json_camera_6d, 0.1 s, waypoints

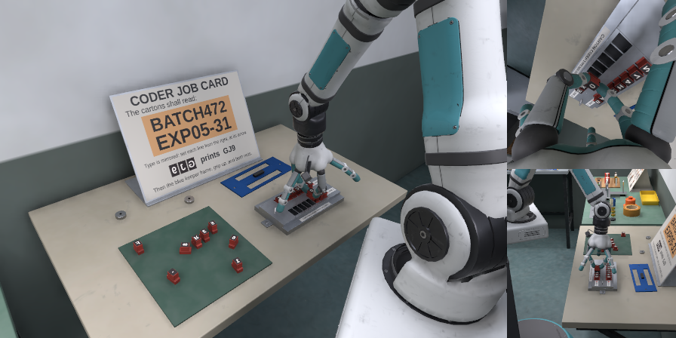R 155 54 927, 13 80 59, -39 -50 77, 84, tips 0 -17 147, 112 -36 129, 9 13 148, -69 95 129, -112 -36 129. Camera 604, 6 -84 -55
{"arm": {"position": [0.155, 0.054, 0.927], "rotation": [-0.913, 0.328, -0.243, -0.387, -0.502, 0.773], "gripper": 0.084, "thumb": [0.000, -0.017, 0.147], "index": [0.112, -0.036, 0.129], "middle": [0.009, 0.013, 0.148], "ring": [-0.069, 0.095, 0.129], "little": [-0.112, -0.036, 0.129]}}

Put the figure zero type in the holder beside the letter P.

{"arm": {"position": [0.155, 0.053, 0.927], "rotation": [-0.901, 0.345, -0.262, -0.405, -0.454, 0.794], "gripper": 0.081, "thumb": [0.000, -0.016, 0.147], "index": [0.112, -0.036, 0.129], "middle": [0.007, 0.009, 0.146], "ring": [-0.069, 0.095, 0.129], "little": [-0.112, -0.036, 0.129]}}
